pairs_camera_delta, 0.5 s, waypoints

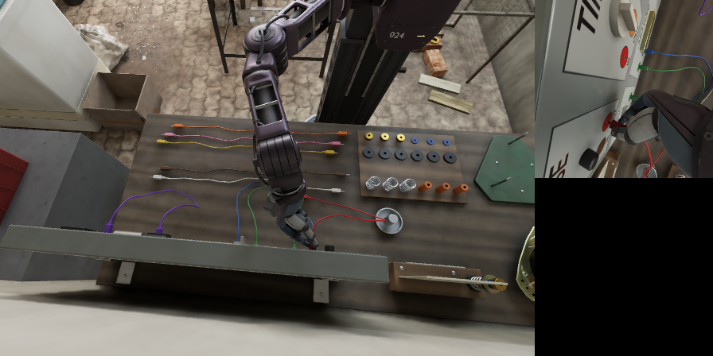R 87 130 507, 69 72 11, -48 33 81, 3, tips 16 29 105, 13 51 106, 5 38 53, -9 36 47, -19 35 43. Base. Camera 739, -3 -36 -93

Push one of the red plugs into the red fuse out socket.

position x=+3 y=-20 z=+11 rotation rx=+3.0 ry=+0.6 rz=+1.7 grip=+5 thumb thumb_x=-1 thumb_y=-3 thumb_z=+0 index index_x=+0 index_y=+2 index_z=+0 middle middle_x=+0 middle_y=+0 middle_z=+4 ring ring_x=+0 ring_y=-2 ring_z=+4 little little_x=+1 little_y=-2 little_z=+3
